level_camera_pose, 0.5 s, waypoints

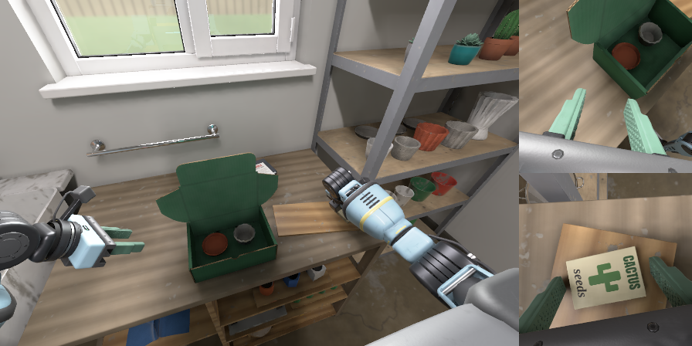R 319 602 516, 41 89 23, 49 0 -87, 99. L -296 427 278, 38 78 50, 79 0 -61, 46. Base. Camera 627, 0 63 78, 100 0 0
R580650379541589523549500413099 L426607320538578550579500439046 B500500500

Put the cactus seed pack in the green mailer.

R580649379541589523549500413077 L426607319
